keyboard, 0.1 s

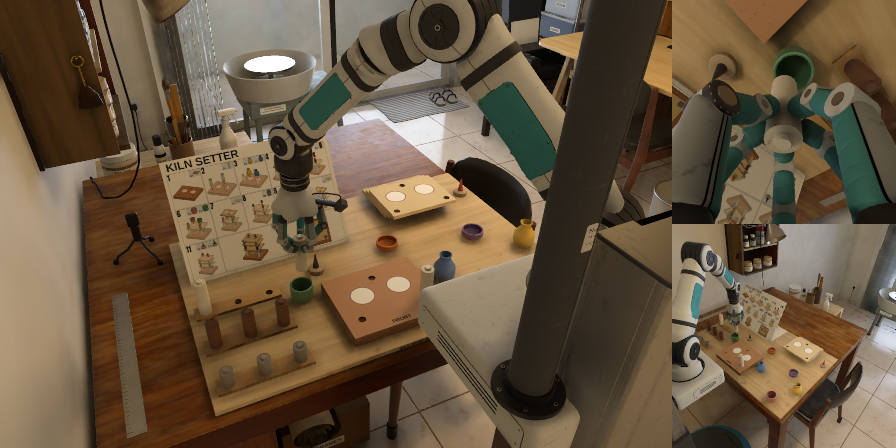R -104 696 933, -1 100 0, -96 -1 -29, 21, tips 0 -19 144, 17 -6 144, 11 15 144, -11 15 144, -18 -6 144. Base. Camera 860, -2 57 82, 100 4 0

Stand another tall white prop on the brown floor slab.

> d23 w3 x15
